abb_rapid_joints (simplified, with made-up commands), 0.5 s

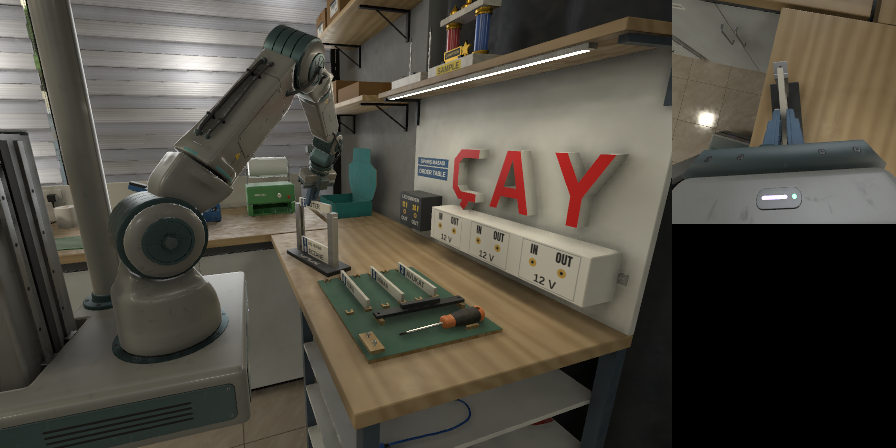R joints -26 41 36 88 3 42 120, 389 532 1086, -17 46 -87, 94 34 -1, 7. Torso joints 606. Base. Camera 193 -513 1285, 25 93 -25, 96 -27 -2
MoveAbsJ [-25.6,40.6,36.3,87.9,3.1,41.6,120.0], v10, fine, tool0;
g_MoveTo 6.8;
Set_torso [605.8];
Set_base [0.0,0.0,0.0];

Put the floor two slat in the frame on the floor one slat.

MoveAbsJ [-26.8,46.0,34.4,90.6,2.6,34.1,117.5], v150, fine, tool0;
g_MoveTo 0.0;
Set_base [0.2,0.0,0.0];
